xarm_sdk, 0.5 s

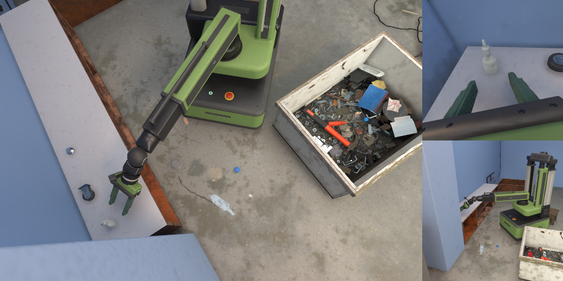R 852 -272 411, 74 -30 -60, -38 -92 0, 63. Camera 831 216 1499, -29 -16 -94, -23 97 -9
arm.set_servo_cartesian([852.4, -272.3, 410.6, -179.8, -53.5, -22.5])
arm.set_gripper_position(485)

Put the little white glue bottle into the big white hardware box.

arm.set_servo_cartesian([917.1, -297.1, 385.1, -180.2, -46.3, -26.5])
arm.set_gripper_position(461)
